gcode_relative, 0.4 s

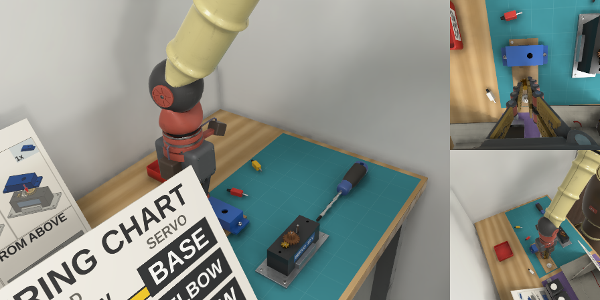R 654 99 48, -1 0 -100, -100 8 1, 9. Camera 238 565 613, 49 -68 -55, -83 -56 -5

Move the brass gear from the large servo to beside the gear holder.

G91 G1 X-0.3 Y-0.1 Z-6.0 A0.0 B0.0 C0.0 S0.0
